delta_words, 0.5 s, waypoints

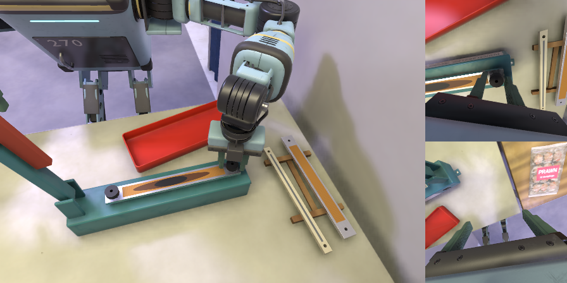R -457 394 374, 0 100 0, -100 0 -8, 110. L 68 533 343, 1 100 0, 99 -1 -12, 38. Base. Camera 636, 3 79 61, 100 -4 0

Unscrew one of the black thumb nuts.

R right 0 L right 0 cw 5 close 38 B500500500
